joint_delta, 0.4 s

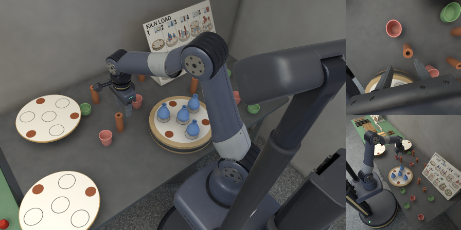R joints -18 35 80 0 65 -73, 514 146 142, -1 -1 -100, 100 1 -1, 54. Torso joints 426. Base. Camera -151 501 974, 48 -44 -75, -61 -79 7

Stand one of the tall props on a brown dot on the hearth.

R489543466502488537500 B500500500
